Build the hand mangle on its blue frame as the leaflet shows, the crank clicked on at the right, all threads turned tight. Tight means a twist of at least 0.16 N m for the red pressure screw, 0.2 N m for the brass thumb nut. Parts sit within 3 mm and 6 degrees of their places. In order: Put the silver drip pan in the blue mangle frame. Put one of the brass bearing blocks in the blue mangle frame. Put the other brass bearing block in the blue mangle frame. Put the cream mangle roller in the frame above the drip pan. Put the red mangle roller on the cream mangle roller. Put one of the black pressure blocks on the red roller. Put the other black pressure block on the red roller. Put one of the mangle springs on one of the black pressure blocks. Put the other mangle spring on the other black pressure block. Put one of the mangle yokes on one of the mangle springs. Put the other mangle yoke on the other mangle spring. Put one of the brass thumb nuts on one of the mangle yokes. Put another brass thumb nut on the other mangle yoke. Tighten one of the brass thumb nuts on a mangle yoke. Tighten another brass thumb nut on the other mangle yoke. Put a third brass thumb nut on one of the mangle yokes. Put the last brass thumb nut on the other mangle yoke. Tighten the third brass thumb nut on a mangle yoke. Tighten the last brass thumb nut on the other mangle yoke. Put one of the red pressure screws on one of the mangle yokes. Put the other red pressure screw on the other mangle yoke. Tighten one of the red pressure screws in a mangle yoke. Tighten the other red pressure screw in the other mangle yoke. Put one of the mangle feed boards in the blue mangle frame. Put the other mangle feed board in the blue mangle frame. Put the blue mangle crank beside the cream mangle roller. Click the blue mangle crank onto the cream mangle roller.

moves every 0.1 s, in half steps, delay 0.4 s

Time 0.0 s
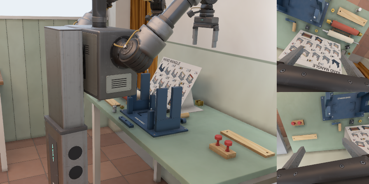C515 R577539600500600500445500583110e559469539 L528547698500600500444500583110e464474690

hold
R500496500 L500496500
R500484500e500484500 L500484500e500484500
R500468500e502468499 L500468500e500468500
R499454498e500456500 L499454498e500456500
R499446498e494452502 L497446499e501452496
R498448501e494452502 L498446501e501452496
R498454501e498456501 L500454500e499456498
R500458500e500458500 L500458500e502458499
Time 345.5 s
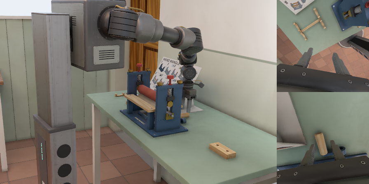C515 R568634642500600500547500412044e559533590 L472568703500600500471500404058e419482727

R492532507
R497542503
R500538500
R500526500501500497470
R500512500
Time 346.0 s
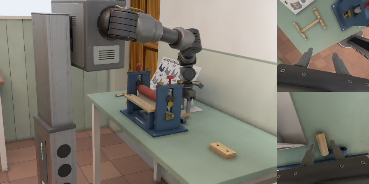C515 R567637643499600500548500412044e557536592 L472568703500600500471500404058e419482727

R499504498
hold
R500502500
hold
hold
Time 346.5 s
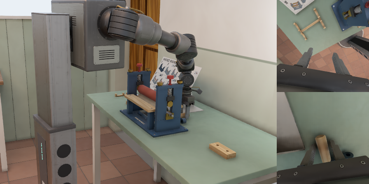C515 R567643643500600500548500412027e554540593 L472568703500600500471500404058e419482727

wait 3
R500486500
R500466500
R502430499e528442488
R500400500
R499380498
R497374499499500503500
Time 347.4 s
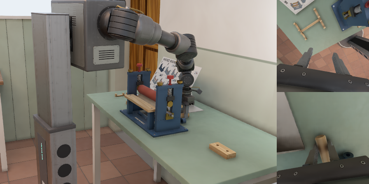C515 R567640643501600500548500412027e556538592 L472568703500600500471500404058e419482727

R499370498
R500370494499504503500e516406480
R504374480498512501500e516398471 Le501492496
R508378461498524501500e517396456
R511386439501540502500e522400435
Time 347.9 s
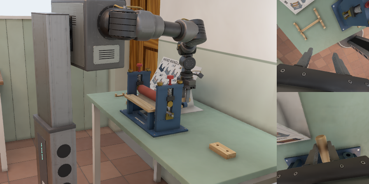C515 R567610643500600500548500412027e564516587 L472568703500600500471500404058e419481727

R515404419501552502500e525412418
R519420402499562503500e526428404
R523436389499570503500e523438395
R524464380498578501500e524462386
R523488376498582501500e527490381
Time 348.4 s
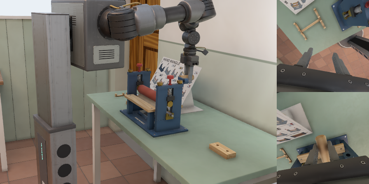C515 R569581632501600501522501403027e569491573 L472568703500600500471500404058e419480726

R524516378499580503500e528520385
R525540382499576503500e524534390
R522562391499572503500e519546401
R519574401498566501500
R516574416500554500500
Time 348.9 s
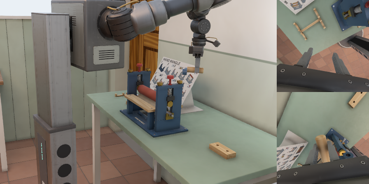C515 R575572604501600500461501408027e576484543 L472568703500600500471500404058e419480726

R512568430500546500500 L498500501
R508548451500532500500
R505528473500518500500
R501512491
R499504498
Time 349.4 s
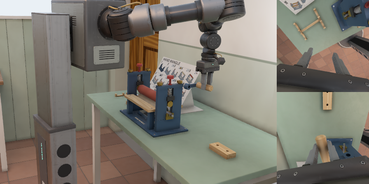C515 R581591576500600500414500448027e580498521 L472568703500600500471500404058e419480726

hold
hold
R492510496500504500500
R483526493500508500500
R470550487500514500500
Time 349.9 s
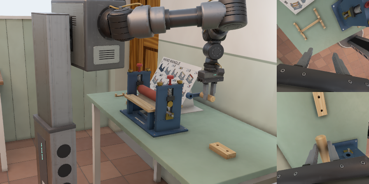C515 R581596573500600500411500455027e580501518 L472568703500600500471500404058e419480726

R458568483500520500500e503538503
R449580481500522500500
R446580485501524502500
R451574492501522502500
R458558500500516500500
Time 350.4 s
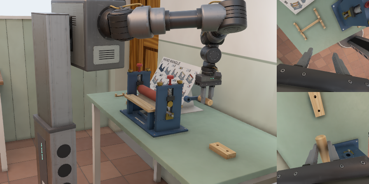C515 R577603571500600499407500462027e580507518 L472568703500600500471500404058e419480726

R469534508500510500500
R480512515
R491500516
R497500510
R501500504
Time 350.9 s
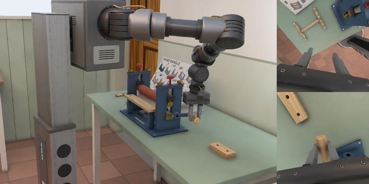C515 R565622569500600499402500480027e581519522 L472568703500600500471500404058e419480726

R503498503
R504498505
R506498506
R507498508500496500500
R508498510502492499500
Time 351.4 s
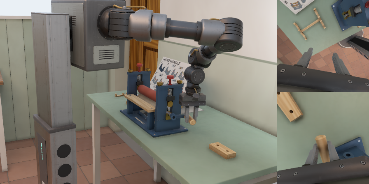C515 R563623571500600499402500481027e581520524 L472568703500600500471500404058e419480726

R507498514502486499500
R508498518502482499500
R508498523500478500500
R505498521500478500500e501492523
R502498518502484499500e500492519
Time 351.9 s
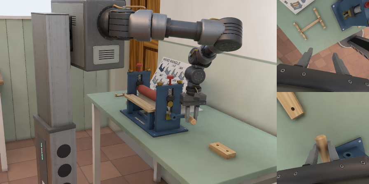C515 R564623573500600499404500473027e581520526 L472568703500600500471500404058e419480726

R498498513503490501500
hold
R499498503500498500500
hold
hold
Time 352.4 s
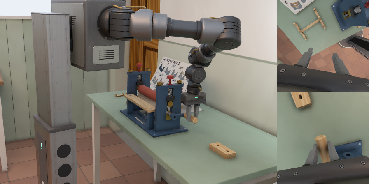C515 R565623578500600499410500457027e582519531 L472568703500600500471500404058e419480727

R497504503501500502505
R496512506
R496518506500500500500
R492524503
R485536499
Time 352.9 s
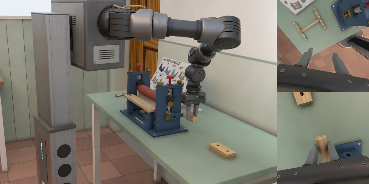C515 R565623578500600499410500456027e582519532 L472568703500600500471500404058e419480727

R477548493
R461550486
R451544479501498502505
R441532476503496501500
R436520473
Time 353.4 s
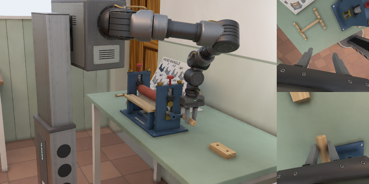C515 R564630579501600499410500457027e581525534 L472568703500600500471500404058e420480727

R445506476502496499505e497512499
R461500484
R478498493
hold
hold
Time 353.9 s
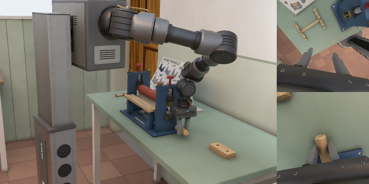C515 R552639574500600499410500457027e580533533 L472568703499600500471500404058e419480727

hold
hold
hold
hold
R499498498500498500515
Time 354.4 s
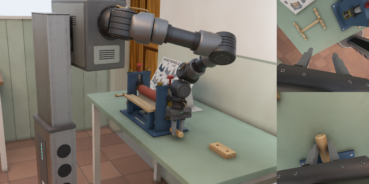C515 R549639572500600499410500457027e580533534 L472568703500600500471500404058e419480726

hold
hold
hold
hold
R500500500
hold
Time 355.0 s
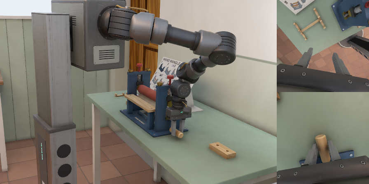C515 R549639572500600499410499456042e580533534 L472568703500600500471500404058e419480726

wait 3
R499482503510500503470
R498462507520500510500
R496438514533500516500
R493424522541500520500
R491432529536500517500
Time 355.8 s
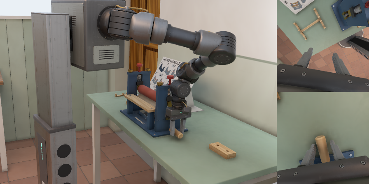C515 R549636573498600503410500456041e580532531 L472568703500600500471500404058e419480726

R488454532525500511500
R488478532513500506500
R489494525
R490500520
R489500518
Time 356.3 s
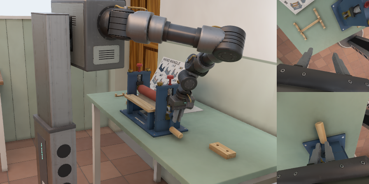C515 R546622579486594530410500456012e578526509 L472568702500600500471500404058e419480726

R487498524
R486498526e505498528
Re504498518
R493496523 L495504510
R496498512
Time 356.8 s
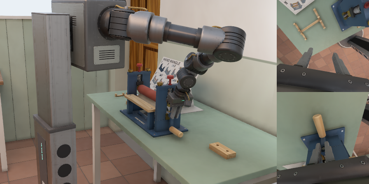C515 R545622581485595529410500456012e579527512 L473567702499600501471500404058e420480726

R501498502505498502530 L496502506
R502496493
R506494485 L500500500
R507494483
R506494487
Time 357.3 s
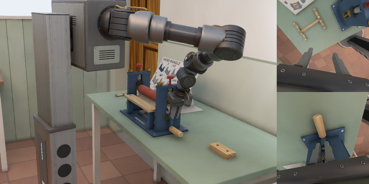C515 R545621582485594529411500455012e579526512 L472568703500600500471500404058e419480727

R504496492500502500500
hold
R498498501
R499498503
R499500503
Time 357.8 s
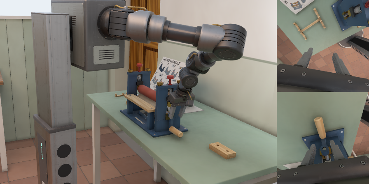C515 R547620579485594530410500456042e578525507 L472568702500600500471500404058e419480726

R499506504
R495512510502498499500
R490514520
R486512528
R488506525
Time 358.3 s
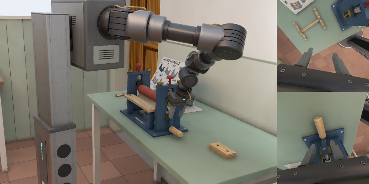C515 R546620579485594530410500456042e578525508 L472568703500600500471500404058e420480726

R491502516500500500473
R496500506
R498500501
R500500500
hold
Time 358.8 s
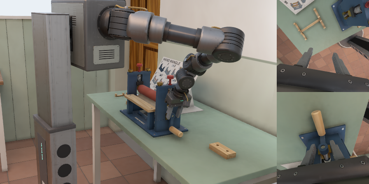C515 R543623585485594531411500455042e579528514 L472568703500600500471500404058e420480726

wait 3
R498500501
hold
hold
R501500497
R504500492
R505500490
R506500487
hold
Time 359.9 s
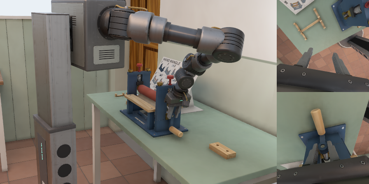C515 R543623585485594531410500455027e579528514 L472568703500600500471500404058e420480726

hold
hold
hold
R501500496
R498500501497500499517
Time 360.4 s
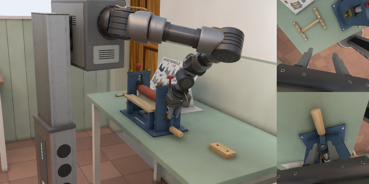C515 R543623585484594532411500455027e579528513 L472568703500600500471500404058e419480726

hold
hold
hold
hold
L498500501
R504498499
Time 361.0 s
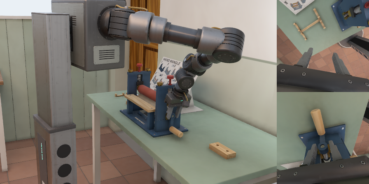C515 R543623584485594531410500455044e579528514 L472568702500600500471500404058e420480727

R504486494
R504468488
R508438480e500452468 L500500500
R514412472e496432457
R517394464e488422441 Le498500501
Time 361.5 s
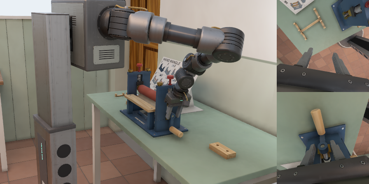C515 R544622584485594530411500455044e579527514 L472568703500600500471500404058e419480727

R519390457e479424433
R519398457 L499498498
R517414463
R513442470
R510470480
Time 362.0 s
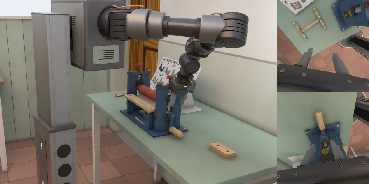C515 R548599576485594531410501456044e576511501 L472568703500600500471500404058e419481727

R506488492
hold
R500500500
hold
hold
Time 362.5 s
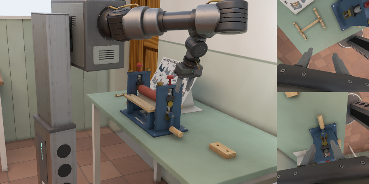C515 R551585570485594531410500456044e571504490 L472568702500600500471500404058e419480726

hold
hold
hold
hold
hold
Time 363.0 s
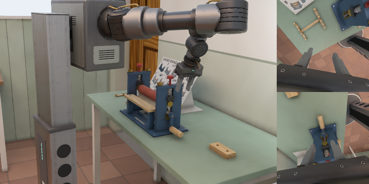C515 R551585570485594530410500456044e571504490 L472568703500600500471500404058e419480726

hold
hold
hold
hold
hold
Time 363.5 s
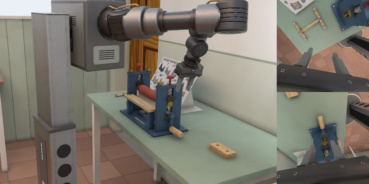C515 R551585570485594530410500456044e571504490 L472568703500600500471500404058e419480726

done
